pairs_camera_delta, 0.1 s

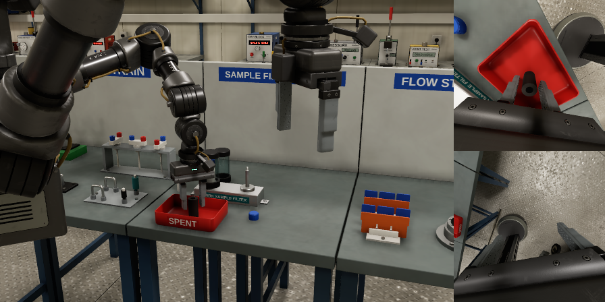R 110 -28 702, 1 95 31, 36 28 -89, 110. L -92 143 1332, 1 95 31, -93 12 -35, 40. Base. Camera 591, -2 -95 -31

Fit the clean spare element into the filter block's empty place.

R: position x=+0 y=+0 z=+0 | L: position x=+0 y=-7 z=-2 rotation rx=+0.0 ry=-0.5 rz=-0.1 grip=+8 | base forward=+0 left=+0 turn_left=+0.0
